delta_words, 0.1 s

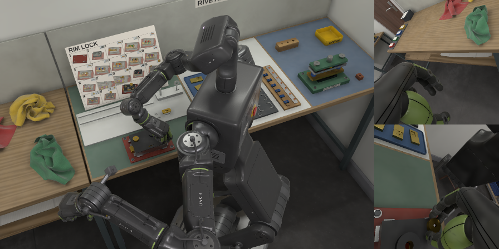R -138 1298 1026, 0 100 1, 98 0 -19, 19, tips 15 30 124, 24 64 125, 6 64 125, -10 41 65, -21 39 59. L -343 1068 556, 0 100 1, 92 0 -39, 36, tips 15 -21 125, 24 -72 126, 6 -72 126, -10 -40 66, -22 -39 60. Base. Camera 2169, -2 76 65, 100 2 0

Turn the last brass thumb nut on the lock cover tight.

R down 1 cw 8 close 16t502522492i498489496m499489495r500500497l501500498 L right 0 tipaway 0 open 1i500500500m500500500r500500500l500500500 B500500500
